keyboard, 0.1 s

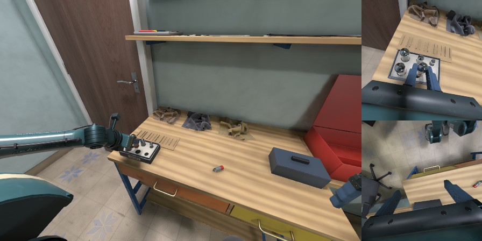R 411 314 115, 0 100 0, -94 0 34, 110. L -219 418 444, 24 70 67, 94 -2 -33, 22. Base. Head 20 34. Camera 1311, 0 56 83, 100 0 0

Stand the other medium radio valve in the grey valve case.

L> f7 w1 x6
